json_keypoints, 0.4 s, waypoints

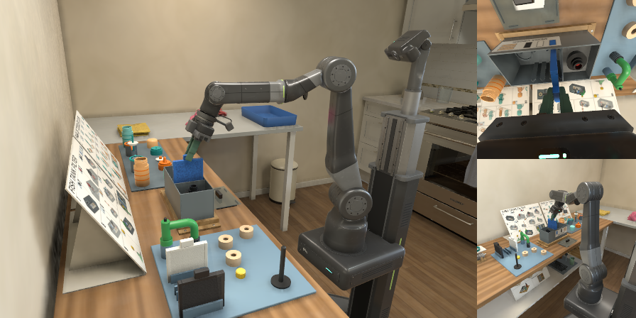R 558 -249 205, 44 -3 -90, 8 100 1, 11. Base. Camera 908 745 573, -45 -83 -34, -88 47 3
{"arm": {"points": [504.9, -246.2, 312.9, 556.3, -264.9, 205.0, 558.9, -234.0, 205.3]}, "base": [0.0, 0.0, 0.000]}

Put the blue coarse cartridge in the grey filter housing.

{"arm": {"points": [504.7, -246.3, 251.3, 556.8, -259.7, 143.5, 558.5, -239.5, 143.7]}, "base": [-0.1, 0.0, 0.000]}
